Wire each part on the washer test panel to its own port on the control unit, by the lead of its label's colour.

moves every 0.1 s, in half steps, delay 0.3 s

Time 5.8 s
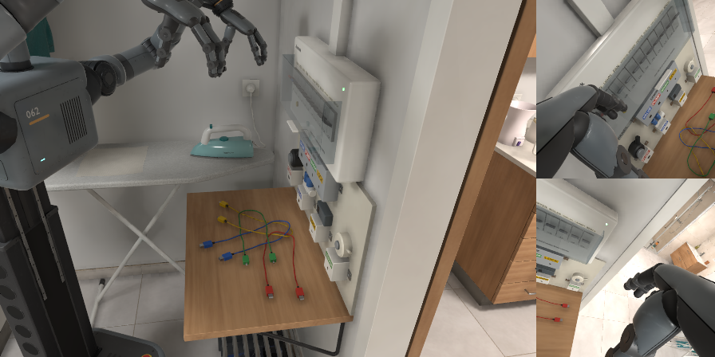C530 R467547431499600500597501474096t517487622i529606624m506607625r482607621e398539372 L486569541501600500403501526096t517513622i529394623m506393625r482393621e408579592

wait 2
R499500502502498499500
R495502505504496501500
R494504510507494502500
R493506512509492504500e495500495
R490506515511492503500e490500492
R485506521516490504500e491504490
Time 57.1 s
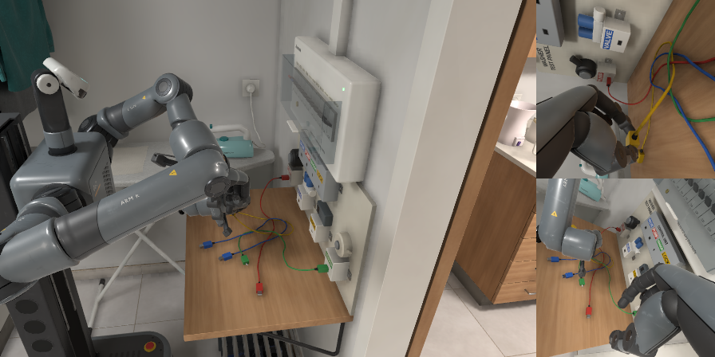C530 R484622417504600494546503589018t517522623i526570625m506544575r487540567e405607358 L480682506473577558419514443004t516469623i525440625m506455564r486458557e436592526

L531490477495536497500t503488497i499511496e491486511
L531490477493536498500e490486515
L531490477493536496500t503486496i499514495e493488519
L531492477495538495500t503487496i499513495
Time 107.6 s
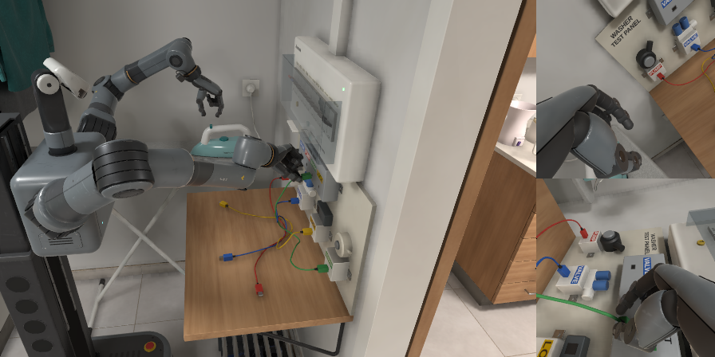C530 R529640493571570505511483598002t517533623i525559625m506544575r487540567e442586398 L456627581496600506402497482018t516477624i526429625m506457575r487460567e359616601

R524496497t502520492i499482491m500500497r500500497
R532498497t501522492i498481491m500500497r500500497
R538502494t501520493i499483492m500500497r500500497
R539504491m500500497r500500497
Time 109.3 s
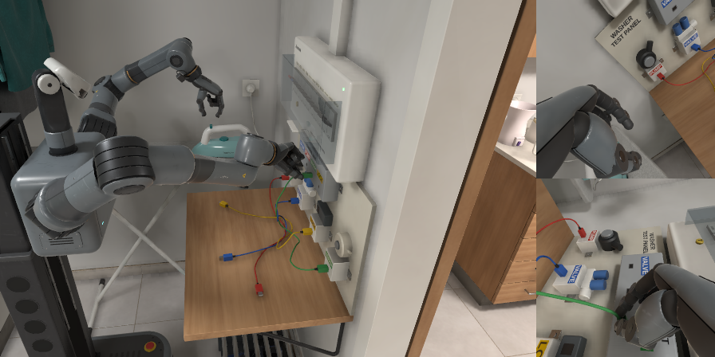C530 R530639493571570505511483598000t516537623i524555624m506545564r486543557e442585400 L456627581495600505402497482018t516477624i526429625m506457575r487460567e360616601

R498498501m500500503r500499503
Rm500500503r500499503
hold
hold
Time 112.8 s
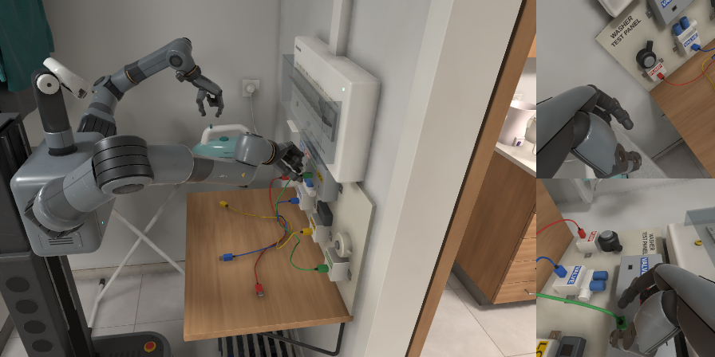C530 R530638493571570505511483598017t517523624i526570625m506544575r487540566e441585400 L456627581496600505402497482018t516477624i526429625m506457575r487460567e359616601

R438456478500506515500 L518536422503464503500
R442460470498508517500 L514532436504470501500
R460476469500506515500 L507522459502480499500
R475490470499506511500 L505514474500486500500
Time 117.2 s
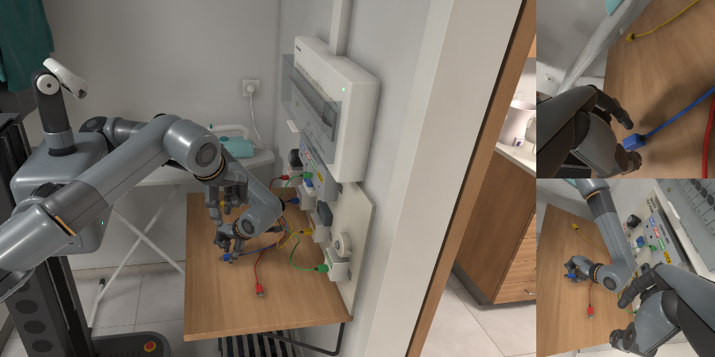C530 R483623418504600494546504589017t517523624i526570625m506544575r487540566e402607357 L479700475477597491552504415018t516477624i526429625m506457575r487460567e445624513

hold
L498500501
L498498501
hold
hold
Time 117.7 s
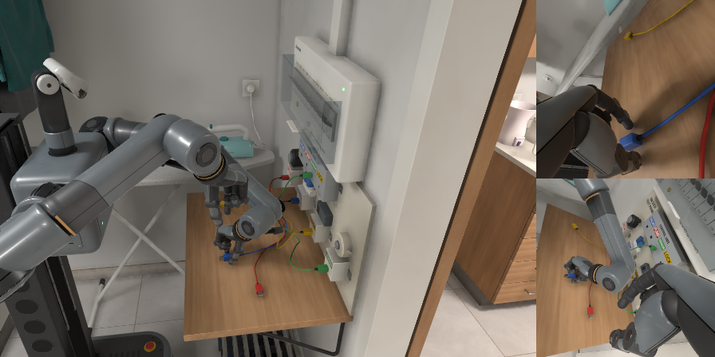C530 R483623418504600494546504589017t517523624i526570625m506544575r487540566e402607357 L479701475477597491552504415018t516477624i526429625m506457575r487460567e445624513

hold
Lt501494500i500504500
hold
Li499504500
Lt500495500i500504500
Lt500496500i500504500
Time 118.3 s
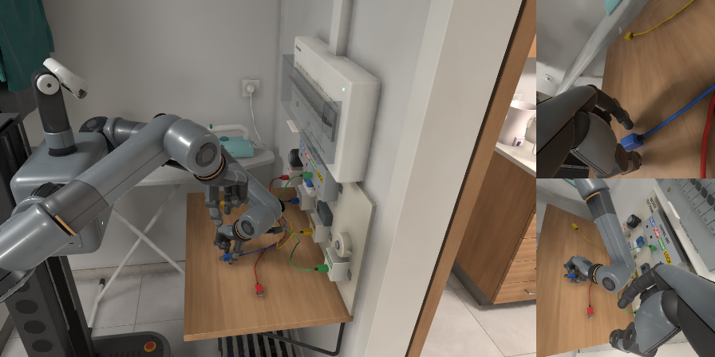C530 R483623418504600494546504589017t517523624i526570625m506544575r487540566e402607357 L479700475477597491552504415016t516476624i526430625m506457575r487460567e445624513

Lt500496500i500504500
Lt500495500i500505500
Lt500495500i500505500
Lt500495500i500505500
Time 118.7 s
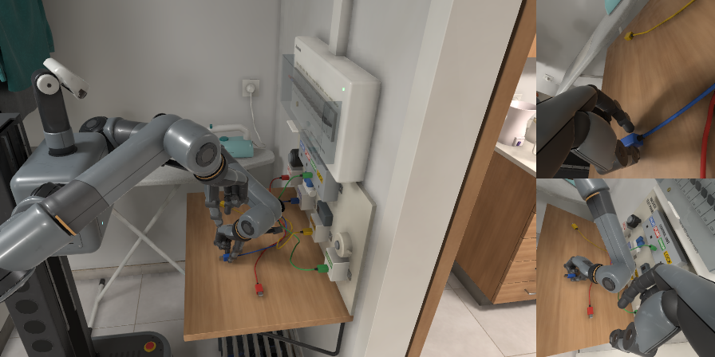C530 R483623418504600494546504589017t517523624i526570625m506544575r487540566e402607357 L479701475477597491552504415007t517470624i525435625m506457575r487460567e445624513

Lt500497499i500502499
Lt501493497i500506497m500500498r500500498
Lt501488496i499511496m500500497r500500497
L499494498500496500500t501487496i499512496
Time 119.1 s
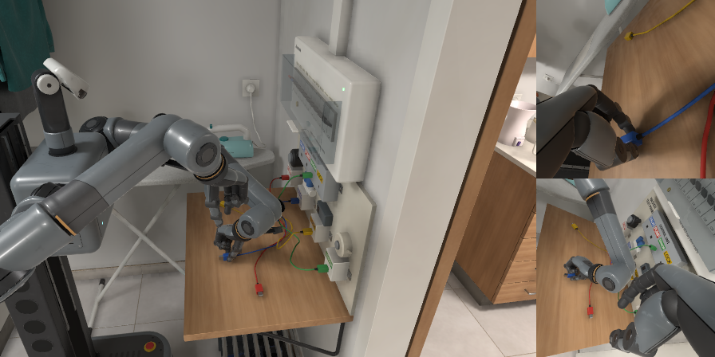C530 R483623418504600494546504589017t517523624i526570625m506544575r487540566e402607357 L479701475477597491552504415001t517466624i525440625m506457575r487460567e445624513

L497484497500486500500t502488496i499512496m500500497r500500497
L496480493500476500500t503488496m500500497r500500497
L493486491500468500500m500500497
L493492489500462500500m500500497r500500497
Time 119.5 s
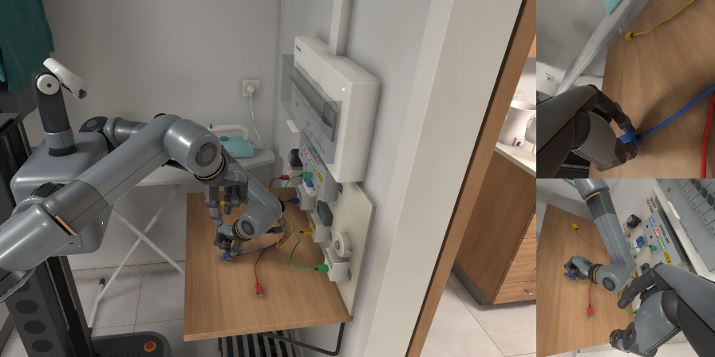C530 R483623418504600494546504589017t517523624i526570625m506544575r487540566e402607357 L479700475477597491553504415000t516464623i525440625m506456573r487460564e445624513

L493494489500462500500
L493494489500462500500i499512495m500500497r500500497
L493494489500462500500
L492494488499462498500m500500497r500499498
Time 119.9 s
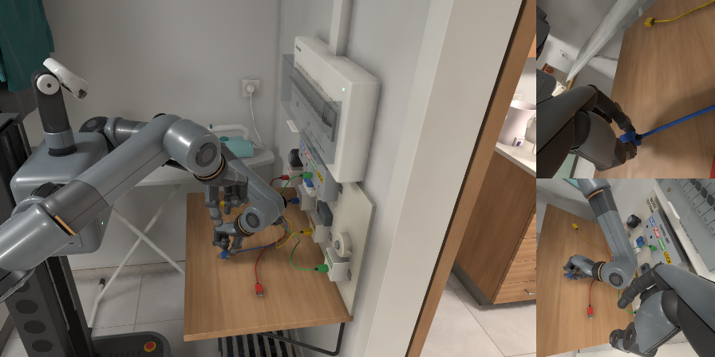C530 R483623418504600494546504589017t517523624i526570625m506544575r487540566e402607357 L478697473480597486571505429000t516464623i525440625m506456569r487460561e445624516

L493496489500462500500
L493496489498462501500
L493496489498462501500t504488496i499512496m500499498r500499499
L491498490500462500500
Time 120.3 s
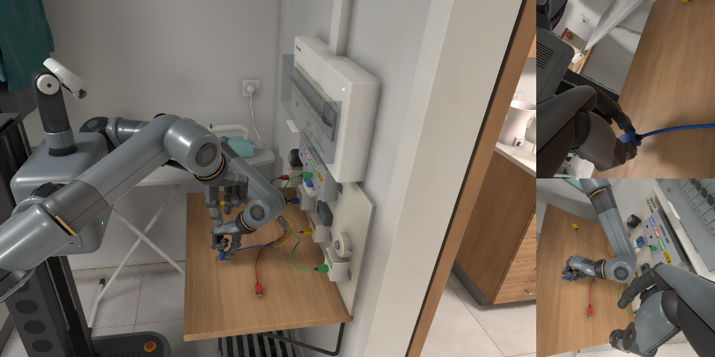C530 R483623418504600494546504589017t517523624i526570625m506544575r487540566e402607357 L477696470485597481588504453000t516464623i525441624m506456566r487460558e446624521

L490498488500462500500e500484529
L492500488498462501500
L493500489498462499500
L493502489500462500500
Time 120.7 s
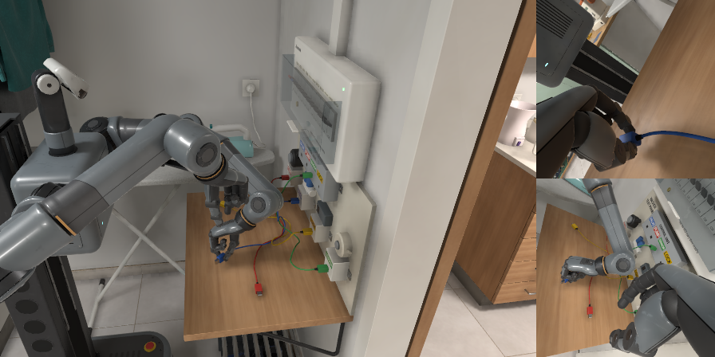C530 R483623418504600494546504589017t517523624i526570625m506544575r487540566e402607357 L475695467491597477598504480000t516464623i525441624m506456564r487458557e447623528

L493502489500462500500
L492504488500462500500
L492504488498462501500
L490504488498462499500
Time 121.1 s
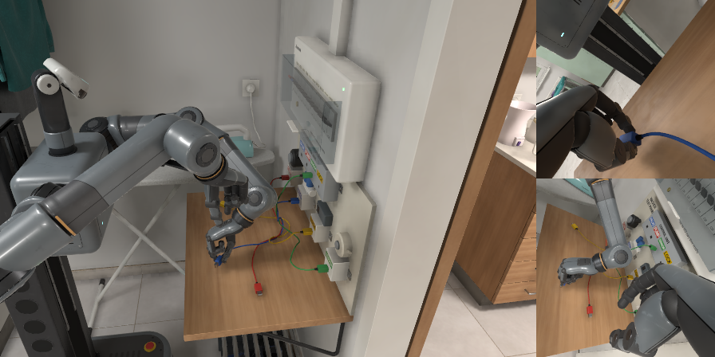C530 R483623418504600494546504589017t517523624i526570625m506544575r487540566e402607357 L474695464498597476599504509000t516464623i525441624m506455563r487458557e447620535

L490506488499462498500
L492506488500464500500
L493506489500464500500
L493506489500462500500
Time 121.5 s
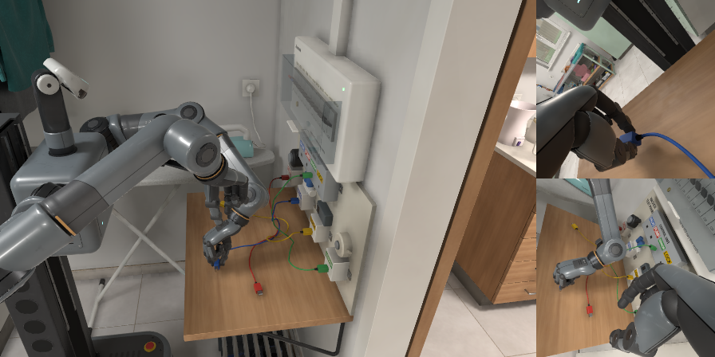C530 R483623418504600494546504589017t517523624i526570625m506544575r487540566e402607357 L473696462505597476592504538000t516464623i525441624m506455563r487458557e446619542

L493506489498462501500
L495510491498470501500
L496518495499486498500
L498518499
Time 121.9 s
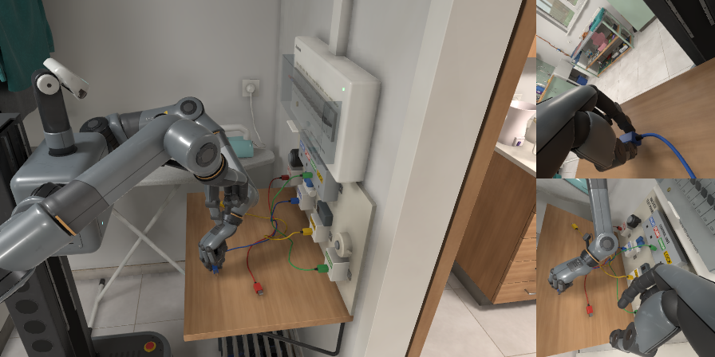C530 R483623418504600494546504589017t517523624i526570625m506544575r487540566e402607357 L471698459512597479578504563000t516464623i525441624m506455563r487458557e444617548

L498510499500500500500
hold
L500504500t505487496r500499500
hold
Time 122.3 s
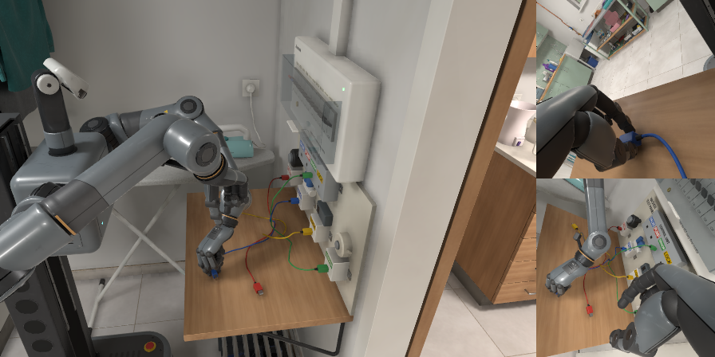C530 R483623418504600494546504589017t517523624i526570625m506544575r487540566e402607357 L471701458515597480569504573000t516465623i525441624m506455563r487458557e444617550

L499504502493502498500t505490497i499509497
L497502503481502491500t504492498i499507498
L495502504473502485500t504493498i499506498
L495502505470502483500t503494498i499505498m500500501
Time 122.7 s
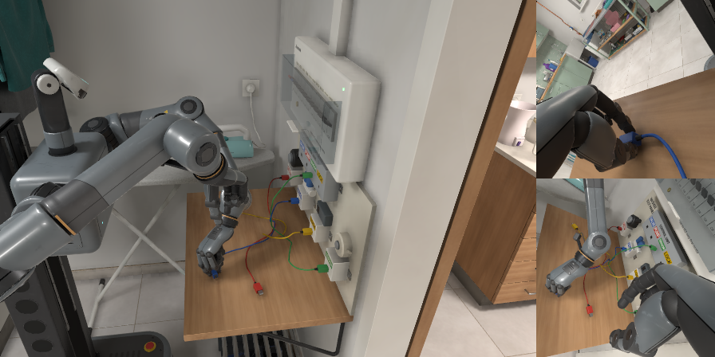C530 R483623418504600494546504589017t517523624i526570625m506544575r487540566e402607357 L471701458515597480568504573000t516465623i525441624m506455563r486457557e444617550

L495504505470502483500t503494499i499504499r500501501
L495504504470502483500t503494499m500500502
L495504504470502483500i500503499m500500502r500501502
L495502504470502483500t502495499m500500502
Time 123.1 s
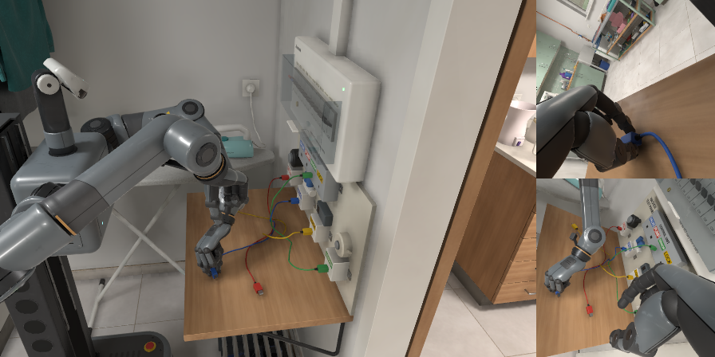C530 R483623418504600494546504589017t517523624i526570625m506544575r487540566e402607357 L471700458524590464570510571001t517466623i525441624m506455563r486457557e441624560

L497504503470502483500m500501502r500500502
L497504505470500483500
L499502502478500487500m500500502
L499502502488500493500t501495499r500501501
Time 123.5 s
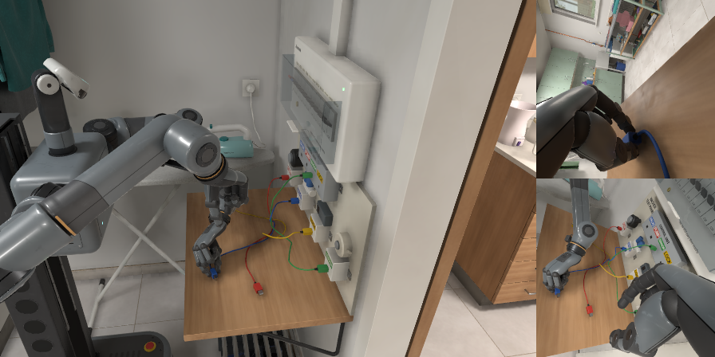C530 R483623418504600494546504589017t517523624i526570625m506544575r487540566e402607357 L470700458534577446572516567002t518466624i525440625m506455566r487458558e436637571

L500502500m500500501
L500500500500500500500i500503499
Lr500500501
hold
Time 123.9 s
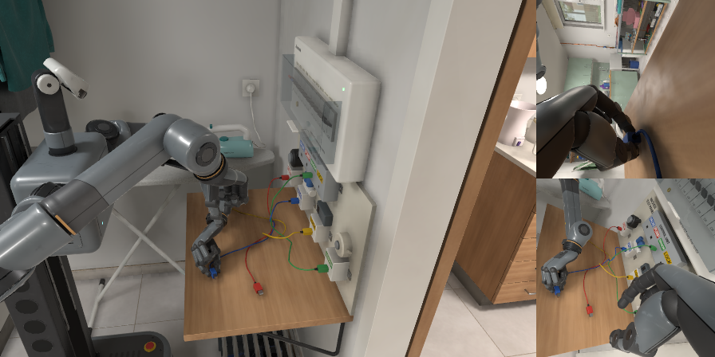C530 R483623418504600494546504589017t517523624i526570625m506544575r487540566e402607357 L470701459541564435574519565001t518466624i525440625m506456568r487458560e430648577

Lt501490497i499509497m500500501
Lt503481493i499517493m500500499
L498490507t504474489i498524489m500500498r500499498
L493470521i498524489m500500497
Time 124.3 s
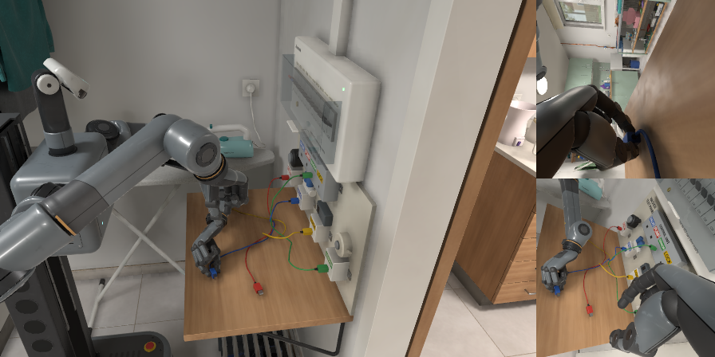C530 R483623418504600494546504589017t517523624i526570625m506544575r487540566e402607357 L470701459541564435574519565001t518466624i525440625m506456568r487459561e430648577

L495454535493496504500m500500497r500499497e476476534
L507448542482490511500
L518448543475486515500m500499498r500499498
L522448544471484516500
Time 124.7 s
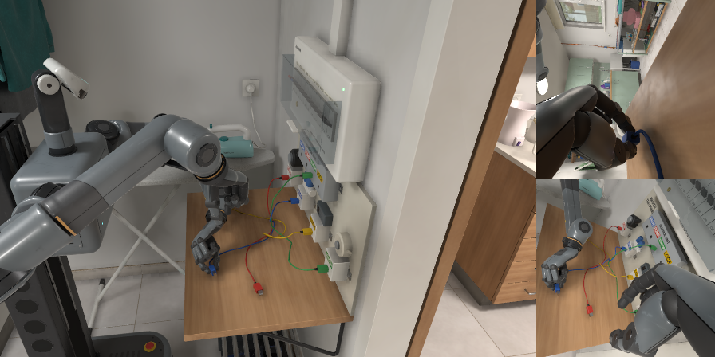C530 R484623418504600494546504589017t517523624i526570625m506544575r487540566e402607357 L470698461541564435574519565000t515463623i525441624m506456566r487458560e429646579

L524448543469484517500
L526450543469482517500
L527452544469482517500
L527454546470482519500
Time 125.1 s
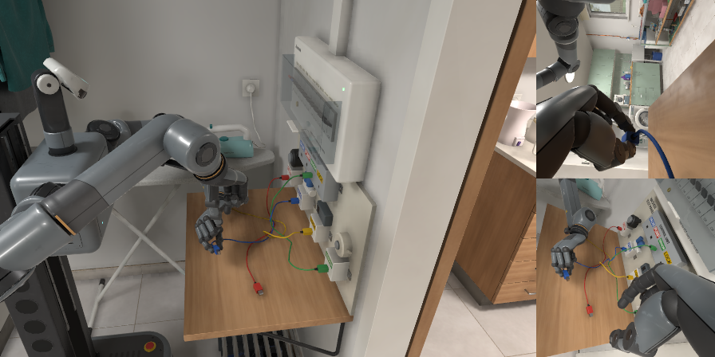C530 R483623418504600494546504589017t517523624i526570625m506544575r487540566e402607357 L472686470541556428565537566000t515463623i525441624m506455564r486457557e420648588

L527456546468484519500t508477490i498524488r500500499
L530458548469484517500
L530460550469482517500
L530460550469482517500
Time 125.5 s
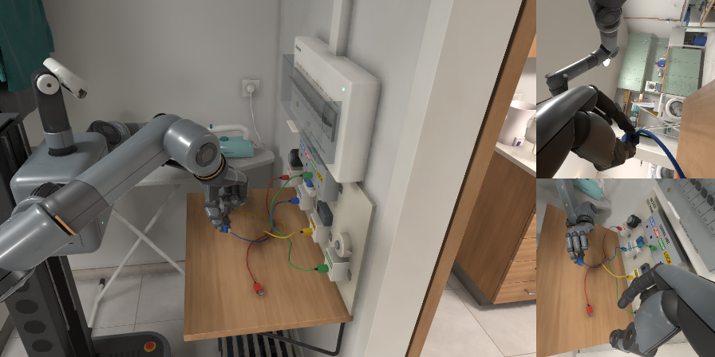C530 R483623418504600494546504589017t517523624i526570625m506544575r487540566e402607357 L478675480544545422550560563000t515463623i525441624m506455564r486457557e410653593

L529462552469482517500
L529464552469482517500
L531466552469482517500
L531464552470482519500
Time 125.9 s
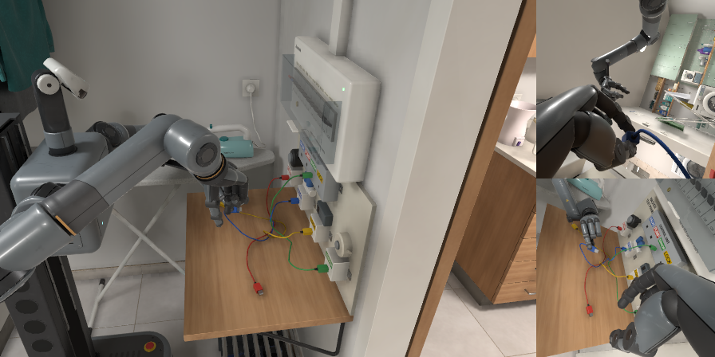C530 R483623418504600494546504589017t517523624i526570625m506544575r487540566e402607357 L484665491549533419533579552000t516463623i525441624m506455564r486457556e403658595

L531464552470482519500e476516503
L531464552471482516500e477520500
L528464550471482516500e476526496
L528464550469482517500
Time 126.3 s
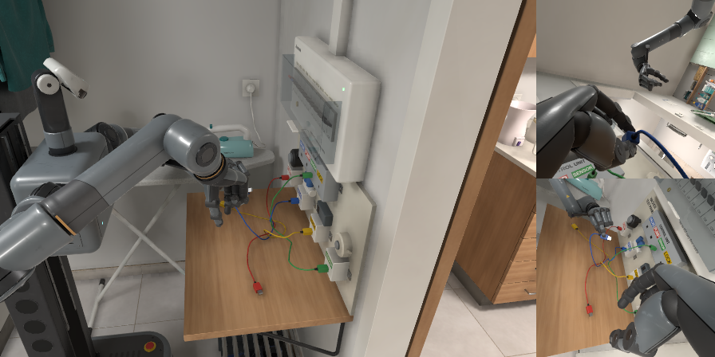C530 R483623418504600494546504589017t517523624i526570625m506544575r487540566e402607357 L491657503556521420516592535000t516463623i525441624m506455564r486457556e396663596

L530462550469482517500
R500500500 L530462550471482516500
L530462550472482518500
L530462550470482519500
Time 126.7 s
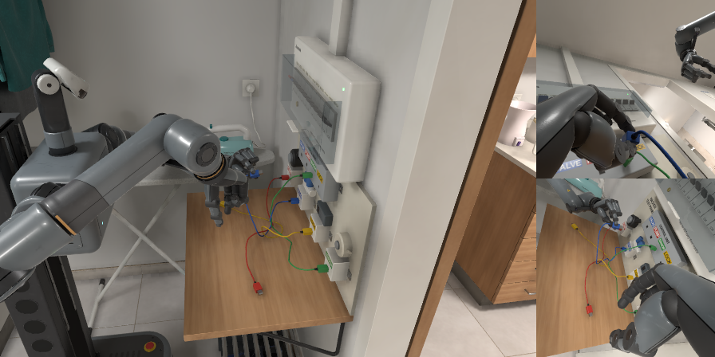C530 R483623418504600494546504589017t517523624i526570625m506544575r487540566e402607357 L498648514564511424500599515000t516463623i525441624m506455564r486457556e391668596

L530462550469482517500
L532464547469482517500
L538472539471482516500
L500500500500500500500t508477490i498525488
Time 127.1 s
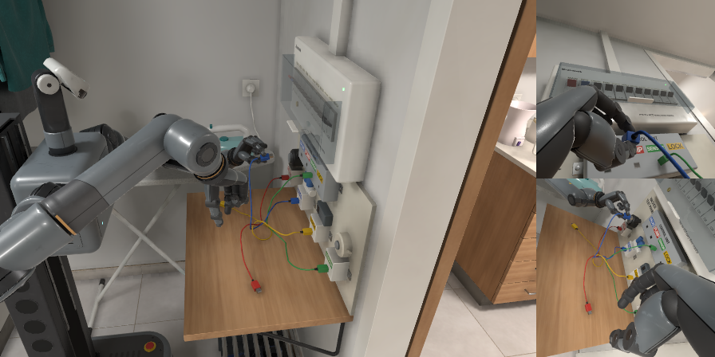C530 R483623418504600494546504589017t517523624i526570625m506544575r487540566e402607357 L505640526572504431486599491000t516463623i525441624m506455564r486457556e388677591

hold
hold
hold
hold
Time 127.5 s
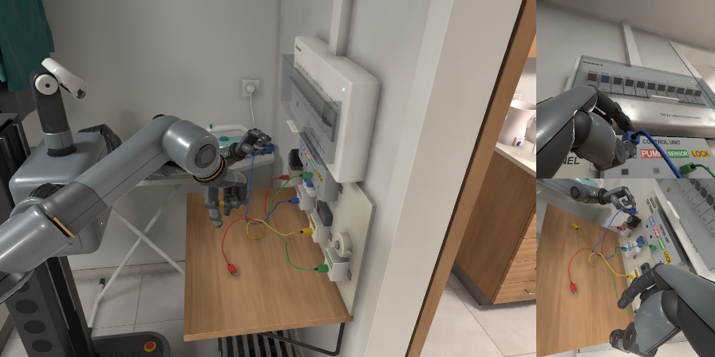C530 R483623417504600494546503589017t517523624i526570625m506544575r487540566e402607357 L508636531576502435481596480000t516463623i525441624m506455564r486457556e388685584

L502502506
Le500492506
Le499486513
Le500482515
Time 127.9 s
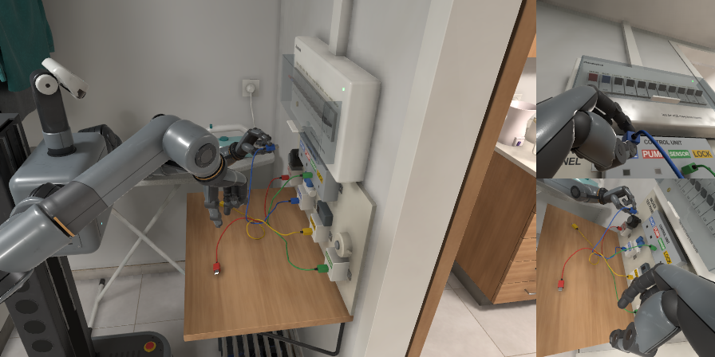C530 R483623418504600494546503589017t517523624i526570625m506544575r487540566e402607357 L508635531577502436481596480000t516464623i525441624m506455564r486457556e388685584

hold
hold
R500500500
hold
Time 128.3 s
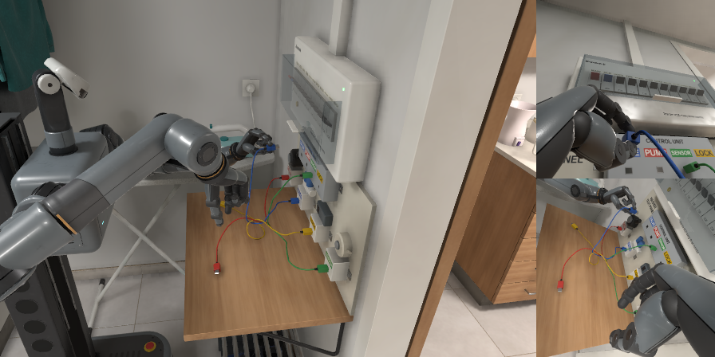C530 R484623419504600494546504589017t517523624i526570625m506544575r487540566e402607357 L508636532576501436481596480000t516464623i525441624m506455564r486457556e388683586

hold
Le501488510
Le501466527
Lt509476490e502446539
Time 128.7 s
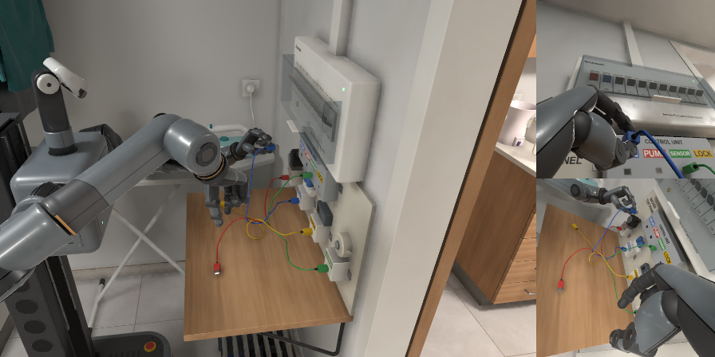C530 R484623418504600494546504589017t517523624i526570625m506544575r487540566e402607357 L508636532576501435481596480000t516464623i525441624m506455564r486457556e388683587

Le505436540
Le506432538
Le510426535
Le512424530
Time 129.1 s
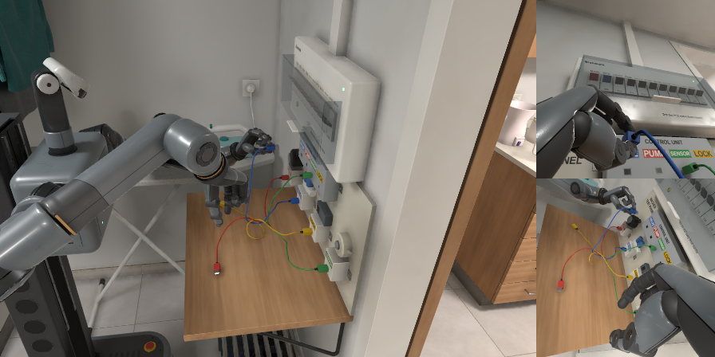C530 R483623418504600494546504589017t517523624i526570625m506544575r487540566e402607357 L508635531576501435482596480000t517464623i525441624m506455564r486457556e388676592

L500500500e509444518
Le504476507
Lt505476490
hold
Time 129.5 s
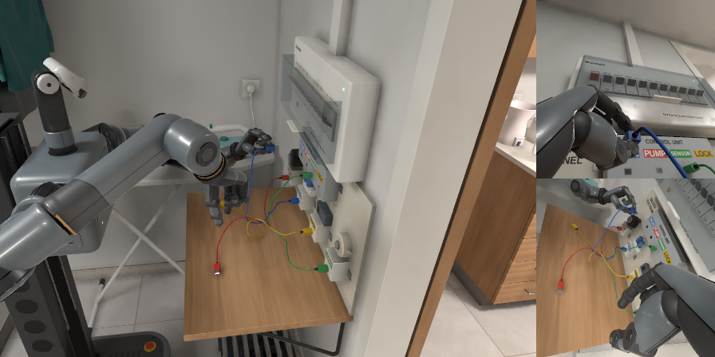C530 R483623418504600494546504589017t517523624i526570625m506544575r487540566e402607357 L508635532576501436482596480000t519464623i525441624m506455564r486457556e390660599

hold
L522506496
L545514492499500502500
L555516489497500503500
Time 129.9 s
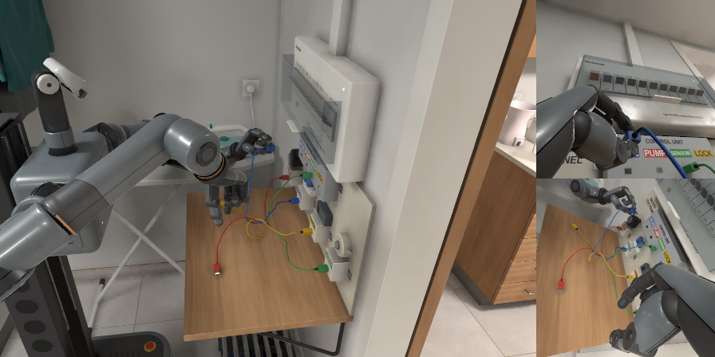C530 R483623418504600494546504589017t517523624i526570625m506544575r487540566e402607357 L508636532576501436481596480000t518464623i525441624m506455564r486457556e391657600

L555516489
L549516491499500502500
L542512493
L524508496498500501500
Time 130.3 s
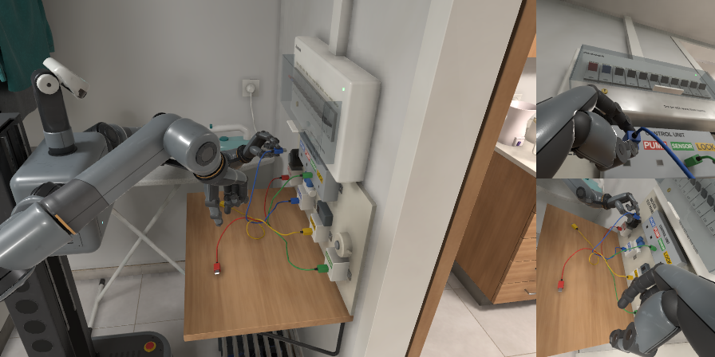C530 R483623418504600494546504589017t517523624i526570625m506544575r487540566e402607357 L516638530576501435480596479000t518464623i525441624m506455564r486457556e397661597

hold
hold
hold
hold
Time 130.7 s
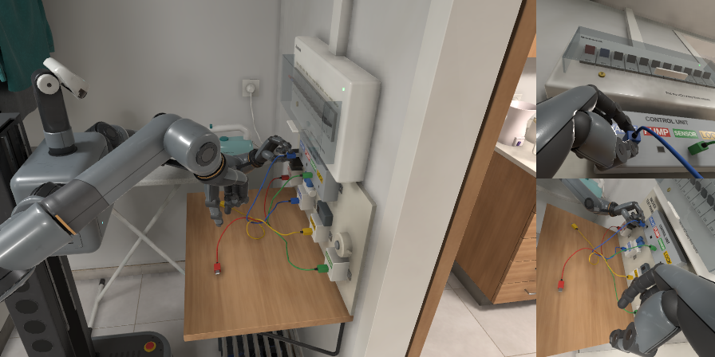C530 R484623418504600494546504589017t517523624i526570625m506544575r487540566e402607357 L525640529576501435480595478000t518464623i525441624m506455564r486457556e405664592

L502498501
L504498501498500501500
L504498501
hold
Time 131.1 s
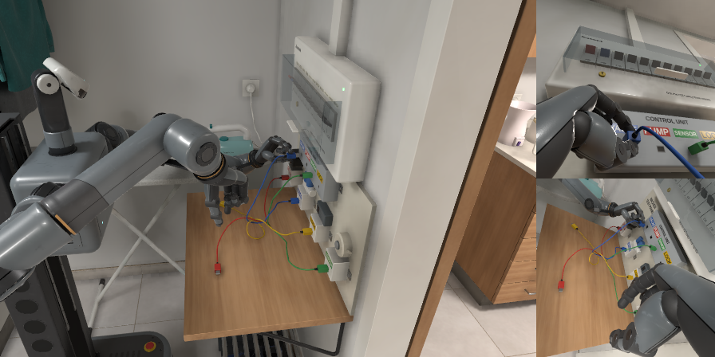C530 R483623418504600494546504589017t517523624i526570625m506544575r487540566e402607357 L525640529576501435480595477000t518464623i525441624m506455564r486457556e405664592

L504500501
L506500500
L509498502
L511498501
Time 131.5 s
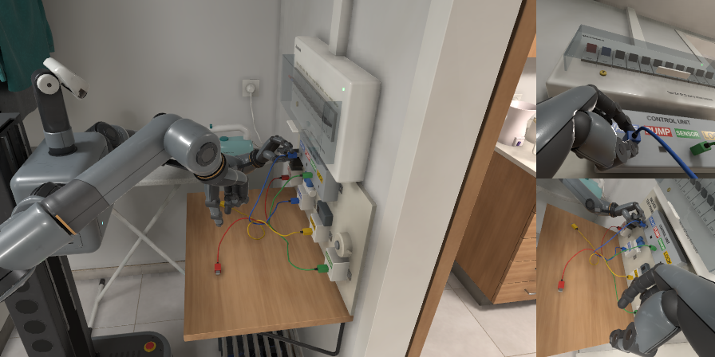C530 R483623418504600494546504589017t517523624i526570625m506544575r487540566e402607357 L526640529576500435479595477000t518464623i525441624m506455564r486457556e405664592

L511500501
L511502501t504476490
hold
hold
